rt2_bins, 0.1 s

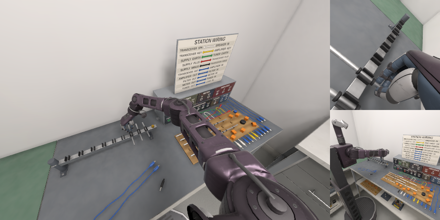R 583 -45 931, -3 -1 -100, 1 100 -1, 4, tips 13 29 105, 20 46 105, 5 45 105, -9 35 48, -18 35 44. Base. Head -28 42. Camera 126 -41 1458, 65 -35 -67, -47 -88 0

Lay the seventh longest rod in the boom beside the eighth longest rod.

0 128 128 128 128 128 128 255 129 125 129 128 129 129 128 129 129 128 128 128 128 128 128 128 128 128 128 128
